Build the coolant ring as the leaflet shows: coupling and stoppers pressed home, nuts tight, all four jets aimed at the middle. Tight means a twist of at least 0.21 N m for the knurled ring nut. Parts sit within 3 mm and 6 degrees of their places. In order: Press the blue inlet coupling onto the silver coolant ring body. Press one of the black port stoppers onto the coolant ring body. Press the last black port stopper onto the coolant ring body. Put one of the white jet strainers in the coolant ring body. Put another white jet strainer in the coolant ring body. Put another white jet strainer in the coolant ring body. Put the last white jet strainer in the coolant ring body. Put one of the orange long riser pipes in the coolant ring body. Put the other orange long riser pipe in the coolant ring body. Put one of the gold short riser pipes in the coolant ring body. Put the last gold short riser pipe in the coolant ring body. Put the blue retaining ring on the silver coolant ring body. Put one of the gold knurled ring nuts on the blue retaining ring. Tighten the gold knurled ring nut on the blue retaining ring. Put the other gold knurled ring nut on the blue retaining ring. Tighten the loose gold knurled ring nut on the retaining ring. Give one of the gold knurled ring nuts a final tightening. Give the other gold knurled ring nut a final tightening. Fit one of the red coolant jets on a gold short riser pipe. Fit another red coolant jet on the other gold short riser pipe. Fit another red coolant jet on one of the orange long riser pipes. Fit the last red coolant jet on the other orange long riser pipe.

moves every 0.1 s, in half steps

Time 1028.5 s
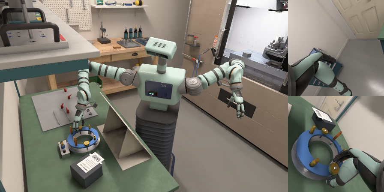C529 R408699493501600500467501406044t511509604i520566605m505566605e402632585 L627642471500600500480500598080t513510603i518411604m503410605e656609561

hold
hold
hold
hold
hold
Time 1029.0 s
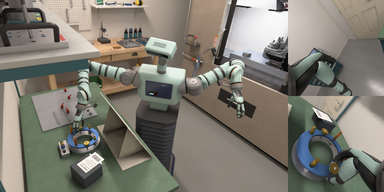C529 R408699493501600500467501406041t512512604i520566605m505565605e403632585 L627642472500600500480500598080t513510603i518411604m503410605e656609561

R500476500500504500500t501498500i499503500m500503500
R499454498
R506456490500490500500
R513468482500476500500t500499500i500501500
R514480479500468500500
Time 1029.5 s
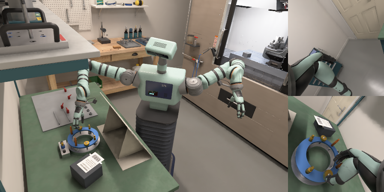C529 R410691490501600501476501403046t513510604i520568605m505568605e403630584 L628642472500600500480500598080t513510603i518411604m503410605e656609561

R513488477498466501500
R513490477498464501500
R514492479500464500500
R514494479500466500500
R515494478498466501500
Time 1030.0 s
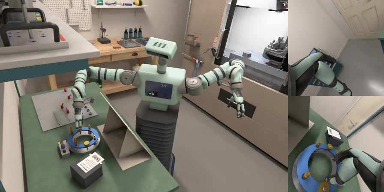C529 R413689483501600501510501401046t513510604i520568605m505568605e401641579 L627642472500600500480500598080t513510603i518411604m503410605e656609561

R515496478498464501500
R513496477500464500500
R513496477500464500500
R515496478498464501500
R515498478498466501500
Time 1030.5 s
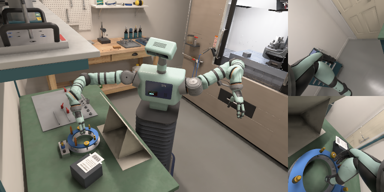C529 R417689477500600500544500410046t513510604i520568605m505568605e401652570 L627642471500600500480500598080t513510603i518411604m503410605e656609561

R515498478500466500500
R515496476500464500500
R515496476498464501500
R515496478498464501500
R515496478500466500500
